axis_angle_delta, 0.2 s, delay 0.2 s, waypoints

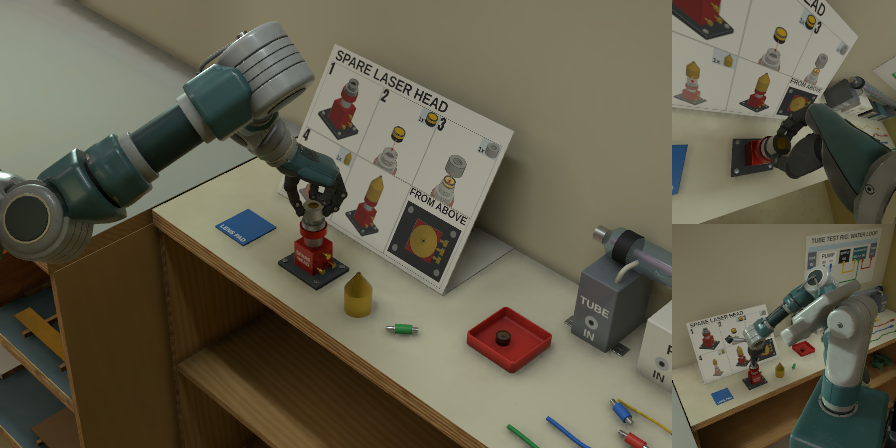R 511 -405 131, 0 0 -100, 46 -89 0, 27, tips 16 26 124, 24 69 125, 6 67 125, -10 43 56, -22 42 51. Base. Camera -966 -790 1222, 78 18 -59, 24 -97 1

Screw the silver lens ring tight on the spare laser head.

position: 0.1 0.1 0.1; rotation: 0.06 0.67 0.74 0.4; gripper: 3.2; thumb: 0.0 -0.3 0.0; index: 0.0 0.1 0.0; middle: 0.0 0.3 0.1; ring: 0.1 0.0 0.0; little: 0.1 -0.1 0.1
base: 0.0 0.0 0.0
